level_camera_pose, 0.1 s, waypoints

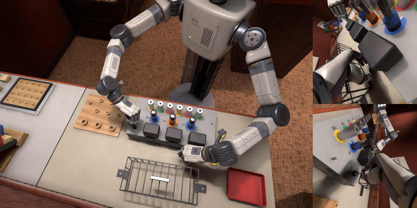R -145 746 298, -3 86 -51, 97 -9 -22, 0, tips 15 38 124, 16 55 126, 6 43 70, -10 41 63, -22 39 57. L 120 809 143, -7 98 -17, 92 -1 -39, 35, tips 15 -22 124, 24 -72 125, 6 -72 125, -10 -40 66, -21 -39 60. Base. Camera 854, -4 88 47, 100 4 0
R464687324497586449597491478000t500500500i500500500m500500500r500500500l500500500 L530702286493598483592499461035t500500500i500500500m500500500r500500500l500500500 B500500500

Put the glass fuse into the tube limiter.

R464689325t500503499i501498500 L530710286493598483592499461034t500499500
